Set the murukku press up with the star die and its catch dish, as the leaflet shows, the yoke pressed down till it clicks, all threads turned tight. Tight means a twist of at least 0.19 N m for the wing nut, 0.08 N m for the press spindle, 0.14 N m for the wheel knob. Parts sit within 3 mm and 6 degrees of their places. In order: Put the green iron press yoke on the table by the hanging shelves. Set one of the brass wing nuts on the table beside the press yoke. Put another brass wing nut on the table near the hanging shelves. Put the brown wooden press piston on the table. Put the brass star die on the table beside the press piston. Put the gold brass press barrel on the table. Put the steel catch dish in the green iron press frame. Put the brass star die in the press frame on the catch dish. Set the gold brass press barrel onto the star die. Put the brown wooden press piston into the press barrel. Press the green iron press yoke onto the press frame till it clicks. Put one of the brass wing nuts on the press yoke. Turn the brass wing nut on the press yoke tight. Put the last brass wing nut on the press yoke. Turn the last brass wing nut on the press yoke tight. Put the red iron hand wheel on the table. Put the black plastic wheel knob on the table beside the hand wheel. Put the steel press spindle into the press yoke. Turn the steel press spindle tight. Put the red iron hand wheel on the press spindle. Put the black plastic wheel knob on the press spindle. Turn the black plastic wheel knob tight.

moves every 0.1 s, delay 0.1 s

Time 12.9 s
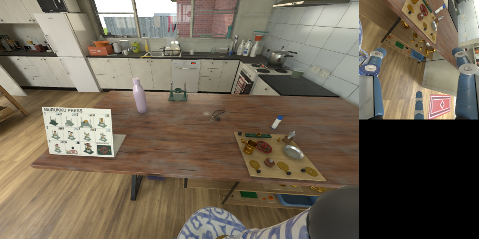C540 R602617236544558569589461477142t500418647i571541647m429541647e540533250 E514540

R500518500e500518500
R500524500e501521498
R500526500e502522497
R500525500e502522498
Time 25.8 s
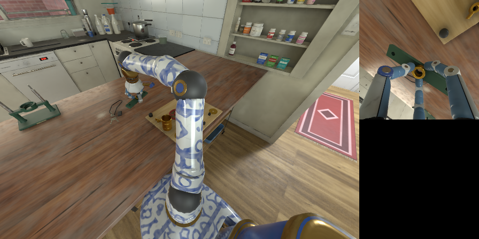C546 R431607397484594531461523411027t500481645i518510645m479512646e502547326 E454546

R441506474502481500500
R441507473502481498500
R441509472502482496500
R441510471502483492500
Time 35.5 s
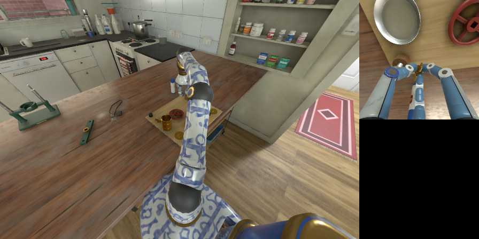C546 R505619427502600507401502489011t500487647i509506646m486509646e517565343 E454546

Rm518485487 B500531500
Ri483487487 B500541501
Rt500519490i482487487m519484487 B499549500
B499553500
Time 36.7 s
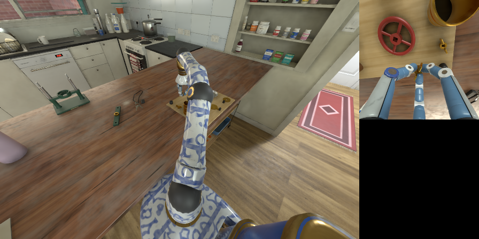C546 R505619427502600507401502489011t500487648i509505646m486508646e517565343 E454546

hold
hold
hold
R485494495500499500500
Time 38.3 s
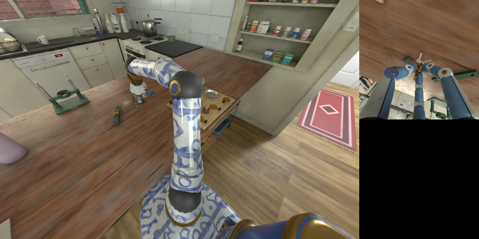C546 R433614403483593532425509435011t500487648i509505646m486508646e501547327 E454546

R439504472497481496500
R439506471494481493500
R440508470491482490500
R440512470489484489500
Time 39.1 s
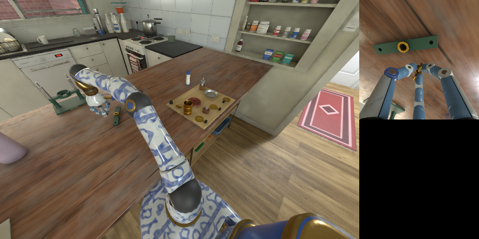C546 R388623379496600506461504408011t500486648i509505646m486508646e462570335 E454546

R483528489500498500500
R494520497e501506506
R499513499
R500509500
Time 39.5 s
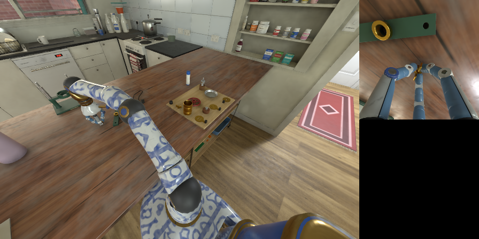C546 R381634375497600506464504407011t500487648i509505646m486508646e455576335 E454546

R501508500t499521488i486486489
hold
R500505501
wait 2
Rt499511495i493493496m509491495
Rt500500501i499500500m501500500
Rt500499500i501500500m499500500
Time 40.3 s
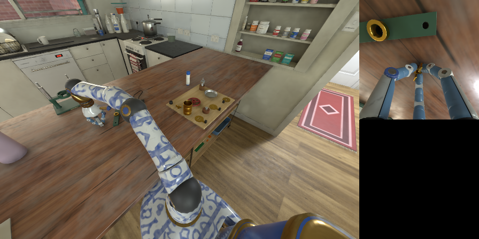C546 R381635375496600506464505407013t500486648i509506646m485509647e456576336 E454546

Rt500499500i501500500m499500500
Rt500498500i502500500m498500500
Rt500497500i503501500m497500500
Rt500489500i510504500m492503500
Rt500483499i516508500m487506499
Rt500482500i517509501m486507500
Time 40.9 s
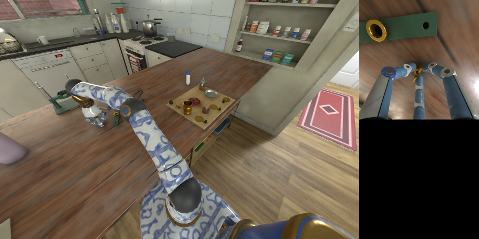C546 R381636375497600506464505407021t500482646i513508645m481511646e456576336 E454546

Rt500486500i516508502m488507500
Rt500496501i510505503m497502501
Rt500503500i501500502m504498500
Rt500512498i492495499m514492497
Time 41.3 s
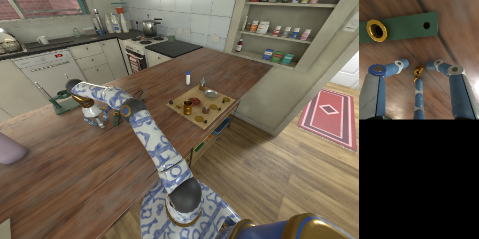C546 R381636375497600506464504407046t500467646i522513644m470517646e456577336 E454546

Rt500517494i484491494m521488492
R500497500t500517494i482490492m520489491
R500485500t500512496i488493494m513492494
R500475500t500490505i514509507m488507507
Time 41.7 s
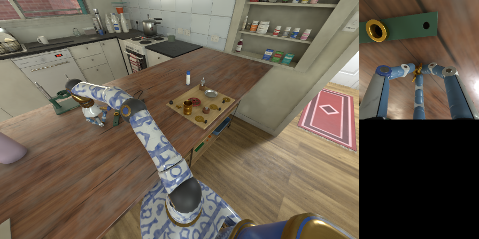C546 R381635375497600506464504407013t500483642i510505640m488507640e456576335 E454546

R500473500t500487506i518511508m486508508
R500479500t500486505i518511507m484509507
R500489500t500496501i506503502m495503501
Rt500502499i499499499m501500499
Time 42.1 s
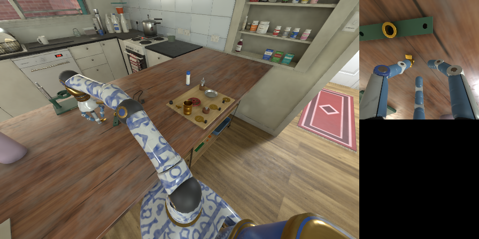C546 R381626375497600506464504407045t500470648i527515648m474515648e453575333 E454546

hold
Ri497499499m502499499
hold
R500499500
hold
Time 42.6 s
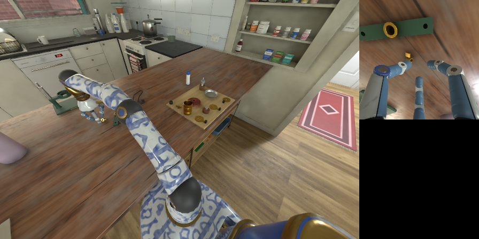C546 R381625375497600506464504407039t500473647i523514647m476514647e453576333 E454546

hold
hold
R506487502500506501500t500503499i498498499m502498499
R513473506501513502500t500506498i493496498m507496498
R526465512502522506500t500502499i498499499m502499499
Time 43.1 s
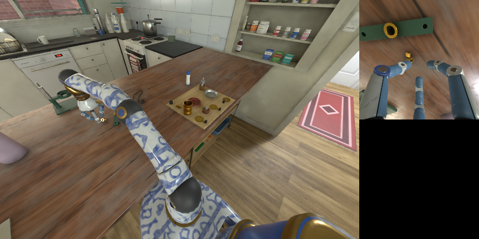C546 R383622376496600506458504409036t500474646i522513646m477513646e455573332 E454546

R538466518504529510500t500499501i501501501m499501501
R550469521505535513500t500497501
R554474521505539515500m498501501
R554480521503540516500e559461478
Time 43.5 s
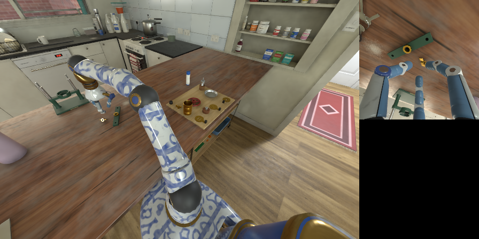C546 R396610382488598515428501431034t500475646i521513646m478513646e473558331 E454546

R555484521501542515500e548469475
R554489520498542513500
R553492518496542511500
R553494518494543510500
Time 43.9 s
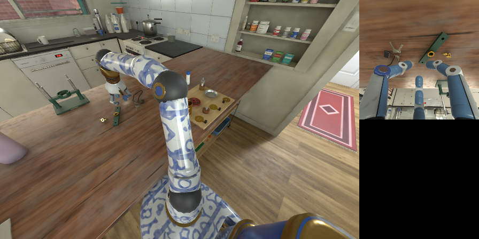C546 R419603392480594528403484484036t500474646i522513647m478513647e493544321 E454546

R553496517493543510500
R553499516493543510500
R553501515493543510500
R554503514492543509500
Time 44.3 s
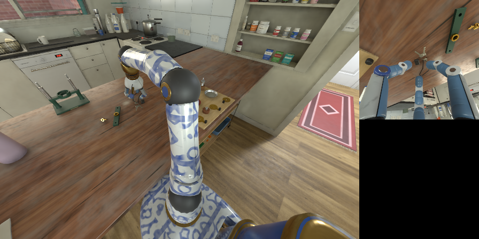C546 R444602399485593532420469552036t500474646i522513647m478513647e501539312 E454546

R555505514491543507500
R557507514489543506500
R557509513488542504500
R558514513487541503500e511511521
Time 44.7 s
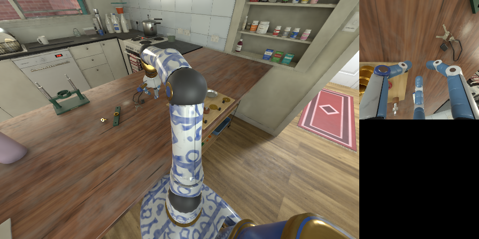C546 R465603404492596528463471588036t500474646i522513647m478513647e503539313 E454546

R558518512486539502500
R554523510488534501500
R545526508491529501500
R530526505495521500500
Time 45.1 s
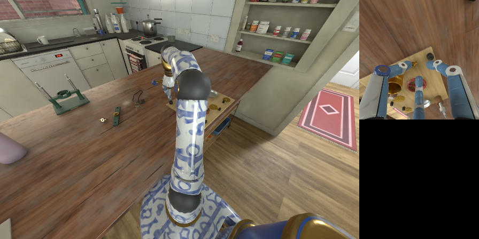C546 R489611408499599511518489598036t500474646i522513647m478513647e507544322 E454546

R517525503498514500500
R506516501500507500500
R501505500500502500500
R500500500
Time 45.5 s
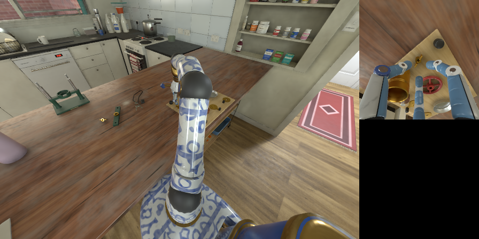C546 R498620410500600507540494592036t500474646i522513647m478513647e509547326 E454546

hold
hold
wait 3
R501510500
R501520501
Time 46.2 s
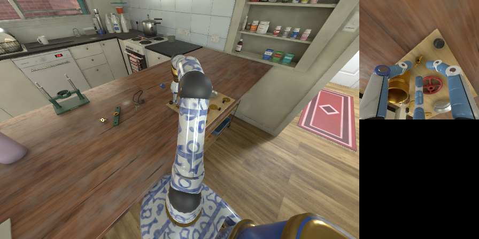C546 R498620410501600507540494592036t500474646i522513647m478513647e509547326 E454546

R501523501
R501519500
R501516500
R500515500t500502500i498498500m502499500
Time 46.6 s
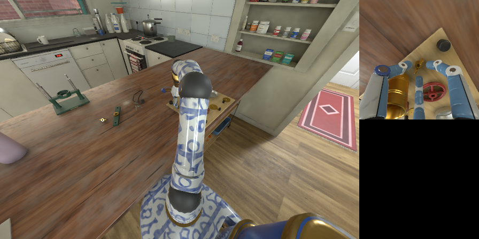C546 R498629410501600506540494592036t500474646i522513647m478513647e510548327 E454546

R500509500t500505500i496497500m504497500
R500503500i496497500
Rt500504500i495497500m504497500
Rt500504500i495497500m505498500
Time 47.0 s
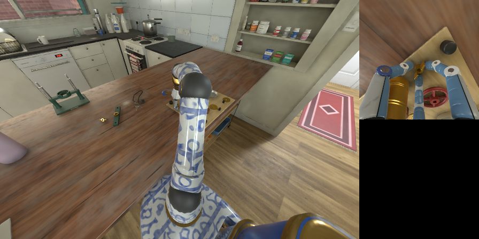C546 R498633410501600507540494592029t500478646i519511647m480511647e510548328 E454546

Rt500504500i495497500m505498500
Rt500504500i495497500m505498500
Rt500504500i495497500m505497500
Ri499499500m505497500
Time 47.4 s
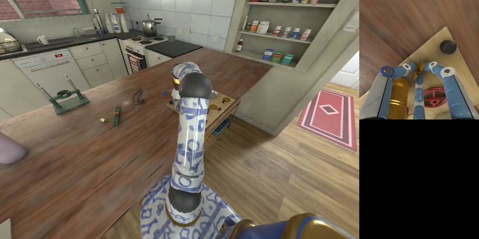C546 R498633410501600507539494592017t500483647i513508647m486509647e510548328 E454546

Rt500499500m505497500
Rt500503498i494497497m504497497
Rt500510495i485492492m512492492
R500499500t500514494i481490490m515491490
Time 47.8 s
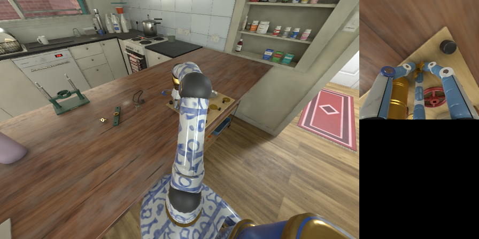C546 R498633410501600507539494592014t500483646i513507647m488507647e510548328 E454546

R500492500i483490490
R500484500i484490490
R500479500
R500477500
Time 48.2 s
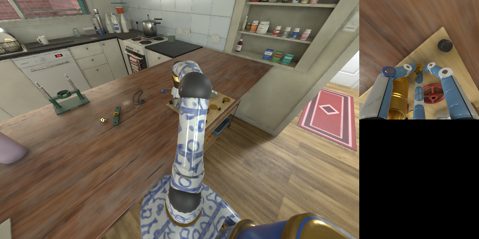C546 R498629410501600507539494592012t500484646i511507647m489506646e510548327 E454546

R499477500
R499479500
R500487499t500513494m516491491
hold
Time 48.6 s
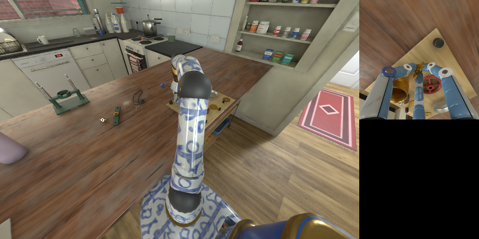C546 R498620410501600507540493592012t500484646i511506647m489507646e509547326 E454546

Rt500514493i483489489m517491490
Rm517491489
R499498500t500515493i482488488m518490489
R494488499500499500500
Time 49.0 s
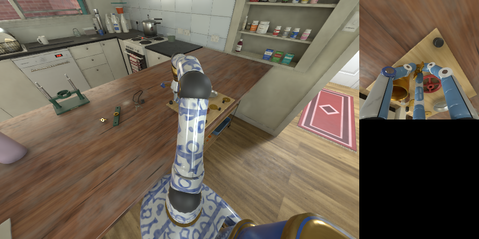C546 R498619410501600507540494592012t500484646i511506647m489507646e509546326 E454546

R486478498t500515492i481488487m518489488e498498497
R471475494502497500500t500516492e493495493
R457479491504495501500i480488487m519489488
R445485486508493502500
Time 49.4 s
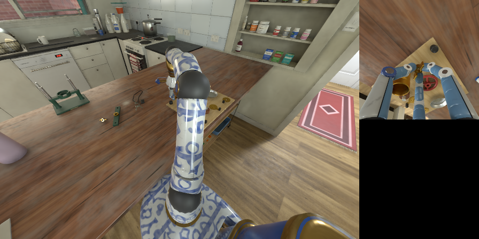C546 R489611408500600509537492593012t500484646i511506647m489507646e507545324 E454546

R440490484511492503500t500517491i480488486m519488487
R437495481513491505500i479487485m520488486
R437498480512490506500
R438501479510489505500
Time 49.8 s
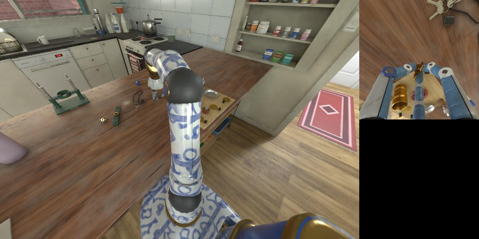C546 R461608401492596526524477594012t500484646i511506647m489507646e500538312 E454546

R438503478507488504500
R437504477503488504500
R439504477501488503500
R439506476500487502500e487506510
